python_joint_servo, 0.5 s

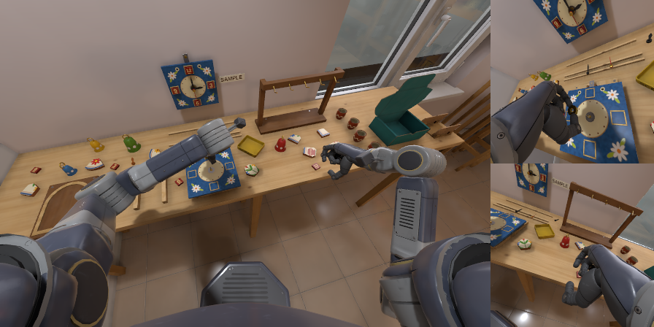R joints 81 30 -59 112 58 -87 -3, 432 -271 991, 0 35 -94, 98 17 6, 19, tips 17 23 107, 17 71 107, 6 43 74, -9 40 66, -21 39 59. L joints 26 55 -77 100 18 -115 95, 487 129 974, 1 1 -100, -73 -69 -1, 7, tips 18 -31 106, 18 -62 108, 6 -44 65, -10 -42 57, -22 -42 52. Torso joints 637. Base. Head 0 55. Camera 101 -8 1488, 58 0 -82, 0 -100 -1
right.servo_j([1.409, 0.528, -1.035, 1.949, 1.006, -1.519, -0.048])
right.gripper.move(0.019)
right.move_thumb(0.017, 0.023, 0.107)
right.move_index(0.017, 0.071, 0.107)
right.move_middle(0.006, 0.043, 0.074)
right.move_ring(-0.009, 0.040, 0.066)
right.move_little(-0.021, 0.039, 0.059)
left.servo_j([0.445, 0.967, -1.343, 1.752, 0.309, -2.001, 1.656])
left.gripper.move(0.007)
left.move_thumb(0.018, -0.031, 0.106)
left.move_index(0.018, -0.062, 0.108)
left.move_middle(0.006, -0.044, 0.065)
left.move_ring(-0.010, -0.042, 0.057)
left.move_little(-0.022, -0.042, 0.052)
torso.move(0.637)
base.move(0.000, 0.000, 0.000)
head.move(-0.003, 0.959)

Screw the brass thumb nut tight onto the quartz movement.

right.servo_j([1.418, 0.526, -1.034, 1.947, 1.012, -1.522, -0.057])
right.move_index(0.017, 0.071, 0.108)
left.servo_j([0.437, 0.968, -1.342, 1.754, 0.309, -2.009, 1.661])
left.gripper.move(0.000)
left.move_thumb(0.018, -0.033, 0.105)
left.move_index(0.019, -0.058, 0.106)
left.move_ring(-0.011, -0.042, 0.057)
base.move(-0.001, -0.001, -0.002)
